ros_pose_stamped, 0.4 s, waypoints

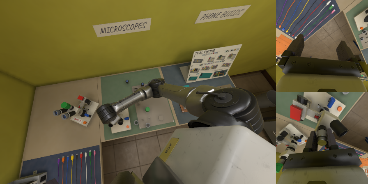R 364 -11 995, 4 -3 -100, -100 4 -4, 29. L 325 375 1142, 0 0 -100, 0 -100 0, 94. Base. Head -50 69. Camera 196 -43 1645, 23 -28 -93, -77 -64 0
right_pose: {position: {x: 0.3644, y: -0.0112, z: 0.9945}, orientation: {x: -0.692, y: 0.721, z: -0.025, w: 0.001}}
right_gripper: {position: 0.0290}
left_pose: {position: {x: 0.3248, y: 0.3750, z: 1.1423}, orientation: {x: 1.000, y: 0.000, z: 0.000, w: 0.000}}
left_gripper: {position: 0.0940}
base: {forward: 0.0000, left: 0.0000, turn_left: 0.000}
head: {pan: -0.873, tilt: 1.200}

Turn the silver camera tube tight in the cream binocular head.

right_pose: {position: {x: 0.3645, y: -0.0110, z: 0.9948}, orientation: {x: -0.693, y: 0.721, z: -0.025, w: 0.001}}
right_gripper: {position: 0.0390}
left_pose: {position: {x: 0.3244, y: 0.3744, z: 1.1432}, orientation: {x: 1.000, y: 0.000, z: 0.000, w: 0.000}}
base: {forward: -0.0003, left: 0.0002, turn_left: 0.000}
head: {pan: -0.871, tilt: 1.199}
